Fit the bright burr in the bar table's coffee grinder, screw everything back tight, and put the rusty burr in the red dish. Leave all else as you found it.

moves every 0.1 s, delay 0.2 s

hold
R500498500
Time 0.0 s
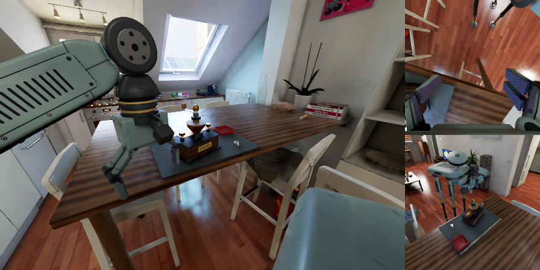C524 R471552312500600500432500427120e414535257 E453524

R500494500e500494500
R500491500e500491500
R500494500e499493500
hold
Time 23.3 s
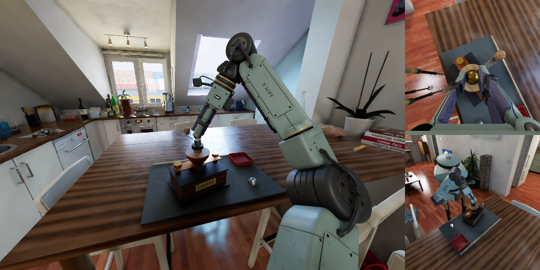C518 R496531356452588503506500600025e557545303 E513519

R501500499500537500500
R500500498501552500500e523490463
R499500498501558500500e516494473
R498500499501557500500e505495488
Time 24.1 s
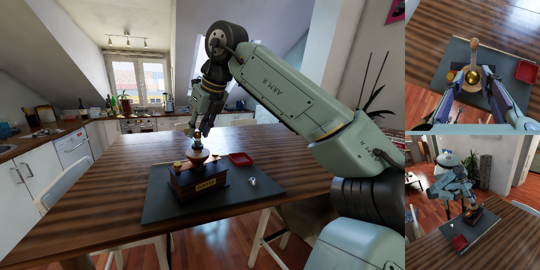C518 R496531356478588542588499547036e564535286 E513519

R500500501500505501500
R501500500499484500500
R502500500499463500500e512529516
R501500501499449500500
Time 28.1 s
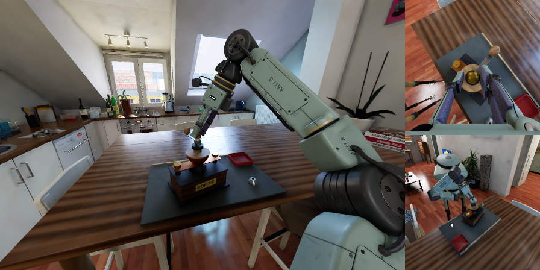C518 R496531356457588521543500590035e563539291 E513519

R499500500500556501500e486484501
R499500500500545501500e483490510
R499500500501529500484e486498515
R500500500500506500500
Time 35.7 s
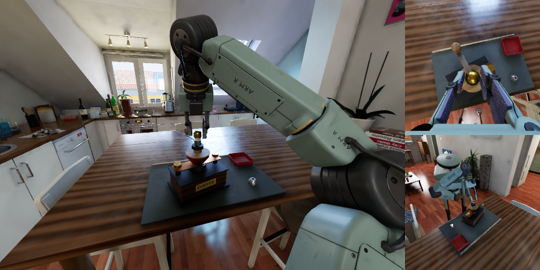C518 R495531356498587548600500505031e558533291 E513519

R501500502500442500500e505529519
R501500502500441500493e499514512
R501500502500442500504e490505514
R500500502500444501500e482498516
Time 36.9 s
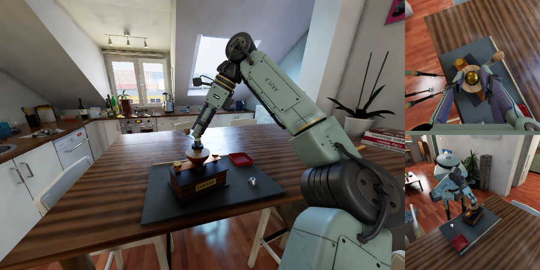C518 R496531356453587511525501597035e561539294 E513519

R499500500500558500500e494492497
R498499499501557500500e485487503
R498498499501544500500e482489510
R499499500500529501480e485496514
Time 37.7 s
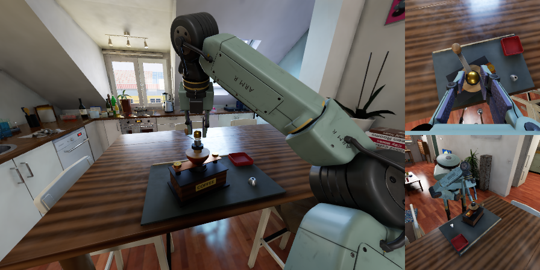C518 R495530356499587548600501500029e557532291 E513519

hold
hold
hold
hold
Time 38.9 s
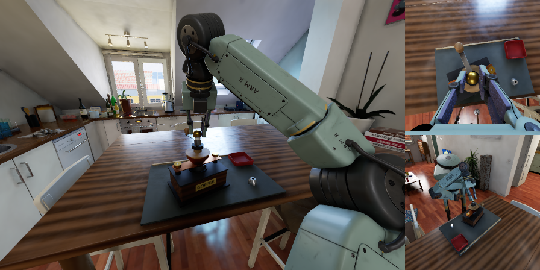C518 R495530356493588548599500513025e559535292 E513519

R501497500500467500500
R501497500500456500500e505519511
R501497500500451500500e500514511
R501497500500450500500e494508512
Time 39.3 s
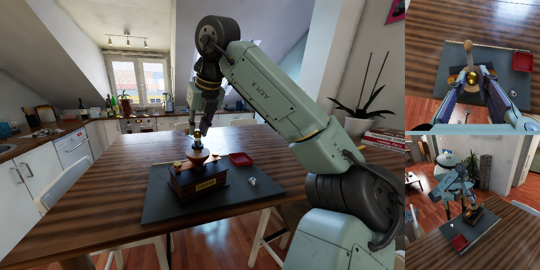C518 R496530356478588543589501545025e561542297 E513519

R501497501500448500500e488500511
R501496501500451501500e483490509
R501496501500461501500e484482501
R501495501500474501500e487477493
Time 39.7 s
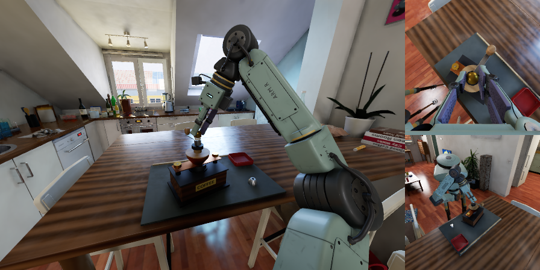C518 R496530356455588516535501594025e559546302 E513519

R501495500501487501500e493483493
hold
hold
R501495500500511500510
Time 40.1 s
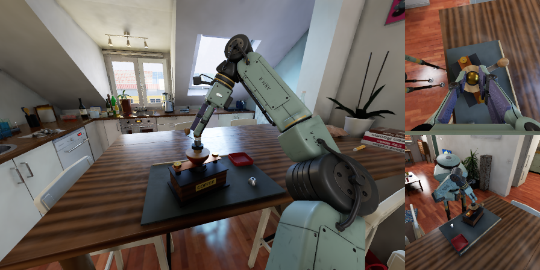C518 R496530356452587496493500600025e555540301 E513519

R501496500500523500500
R501498499500539500500e522492469
R500502498500552499500e524497469
R500503498500558499500e517500478
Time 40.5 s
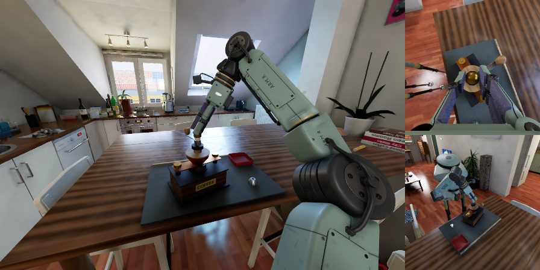C518 R496529356451587504508501600031e557538297 E513519

R499503499500558500500e506497488
R498502500500559500500e495490494
R498501500500557500500e485486502
R498501499501544500500e483491510
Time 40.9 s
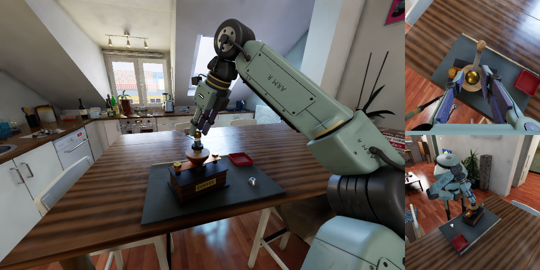C518 R496530356470588537578500563036e564537288 E513519

R499502500501529500484e486498515
R500501500500506500500
R501500500499484500500e506517512
R502500500499463500500
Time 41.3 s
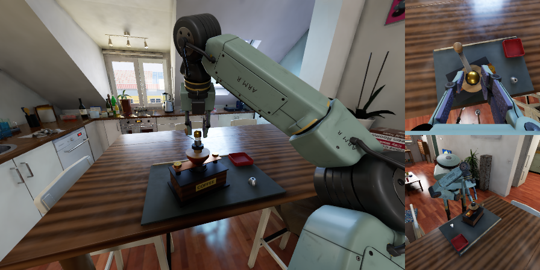C518 R495530356498587549600500503034e558533291 E513519

R501500500499448501500
R502500501500441501500e508527515
R501500501500440500492e500514511
R501500501500442500500e491504512
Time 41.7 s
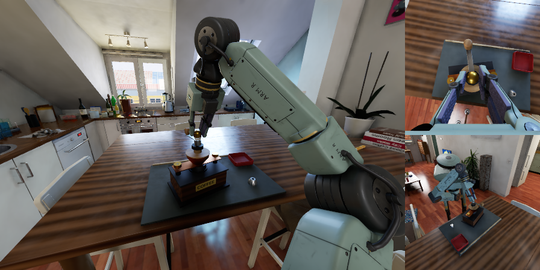C518 R496530356477588542588500548026e561543297 E513519

R501500501500444500500e483497514
R501500501500456501500e483486505
R500500501500470500510e488478493
R500500500501492500500e500481484
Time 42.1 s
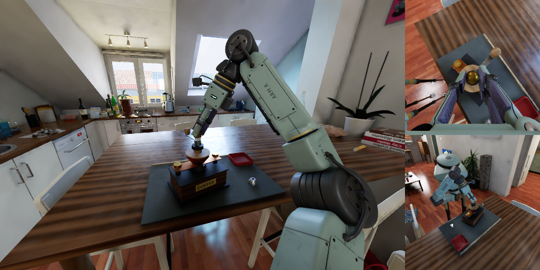C518 R496531356453588509520501598026e558546303 E513519

R500499500501515500500
R501500499500537500500
R500499498500551500500e523492466
R499499498500559499500e517495474
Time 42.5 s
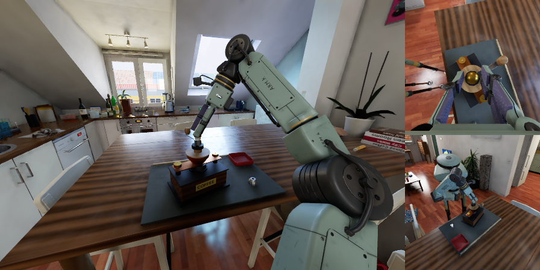C518 R496530356451587502505500600036e558539298 E513519

R499499499500560500500e506496489
R499499500500559500500e495492497
R498499500500557500500e485486503
R498499499501547500500e481489511
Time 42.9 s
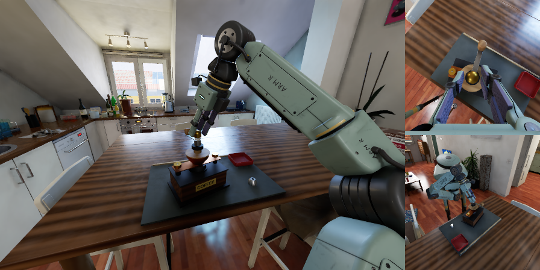C518 R496530356469588536576500565036e564537287 E513519

R498499499501533500480e483496516
R500500500500518501500
hold
hold
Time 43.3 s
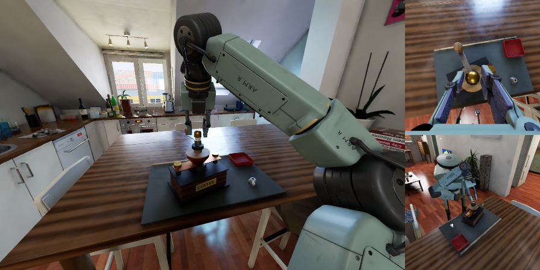C518 R495530355499587549600500503036e558533291 E513519

hold
hold
hold
hold
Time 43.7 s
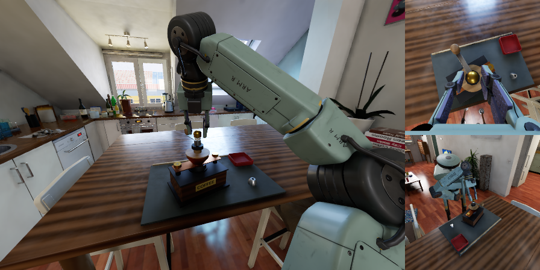C518 R495530355501587548600501497035e557532291 E513519

hold
hold
hold
hold
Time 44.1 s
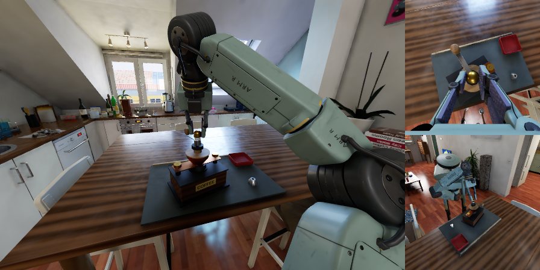C518 R495530356501587548600501497026e557532291 E513519

hold
R500499500500498500500
R500497500500495500500
R500497500500492500500
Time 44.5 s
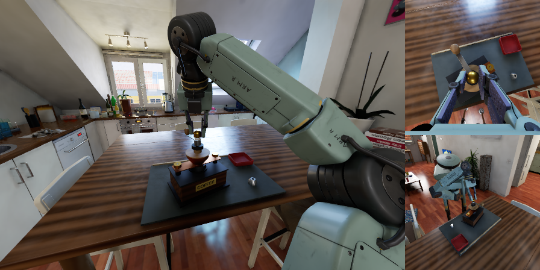C518 R495530356501587548600501497025e557532291 E513519

R500497500500492500500
R500497500500491500500
R500497500500489500500
R500497500501485500500e504512508
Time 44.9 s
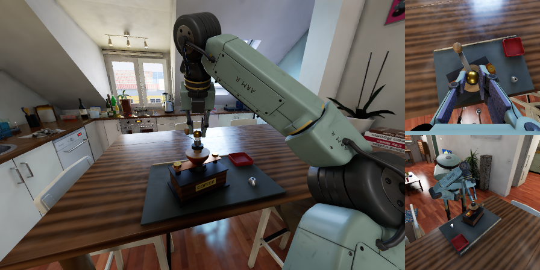C518 R495530355496588548600501507025e558534292 E513519

R501497500501479500500
R501497501500467500500
R501497501501455500500e506520512
R501497501501449501500e503514509
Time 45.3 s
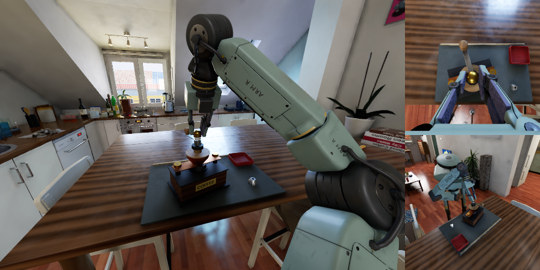C518 R496530355486588546596501529025e560539295 E513519

R501497501501448501500e496508510
R501497501501447501500e488501513
R500496502500448501500e481491511
R499498501500459500500e483480501
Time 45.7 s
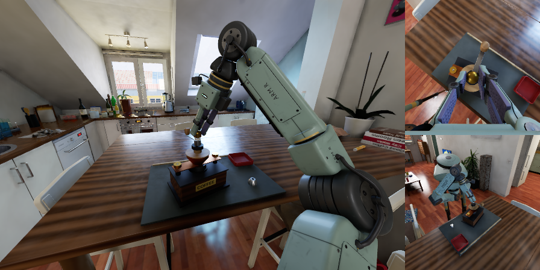C518 R496530356460588525554501584025e561546300 E513519

R499498500501471500500e487474491
R500499500502486500500e494482490
R500499500501495500500
hold
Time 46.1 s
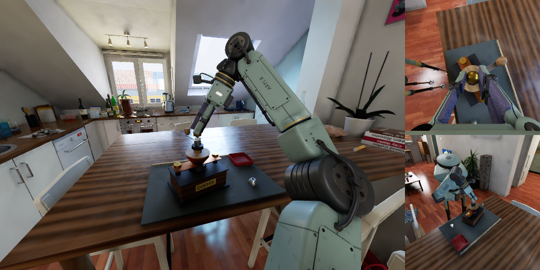C518 R496529356452587497495501600025e554539301 E513519

hold
R500500500500504500500
R500499500500509500500
R501499499500513500500
